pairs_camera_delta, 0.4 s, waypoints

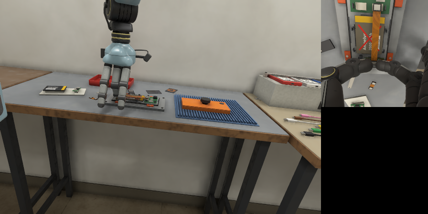R -146 -46 680, -10 93 36, -5 36 -93, 4, tips 0 -16 158, 30 102 173, 0 12 161, -30 106 171. Camera 254, 10 -92 -37

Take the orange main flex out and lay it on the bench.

position x=+1 y=-2 z=-1 grip=-4 thumb thumb_x=+0 thumb_y=+10 thumb_z=-6 index index_x=+0 index_y=-4 index_z=+3 middle middle_x=+0 middle_y=-17 middle_z=-10 ring ring_x=+0 ring_y=-7 ring_z=+3
